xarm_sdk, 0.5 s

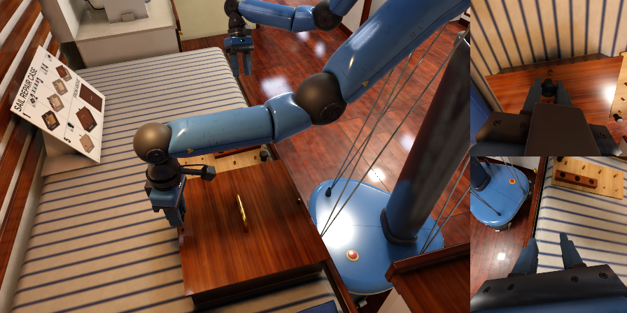R 532 -221 879, -12 52 -85, 76 60 26, 40. L 620 412 879, 0 0 -100, -1 -100 0, 26. Base. Camera 402 825 1484, 12 -70 -70, -99 -11 -7
right.set_servo_cartesian([531.8, -220.6, 879.3, 163.3, -27.6, 136.0])
right.set_gripper_position(366)
left.set_servo_cartesian([620.2, 412.1, 879.3, -180.0, -0.1, -0.3])
left.set_gripper_position(239)
base.move(0.0, 0.0, 0.0)

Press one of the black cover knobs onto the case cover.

right.set_servo_cartesian([531.9, -220.5, 879.3, 163.3, -27.6, 136.0])
left.set_servo_cartesian([623.2, 409.4, 869.2, -180.0, -0.1, -0.3])
left.set_gripper_position(205)
base.move(-0.1, 0.0, 0.0)
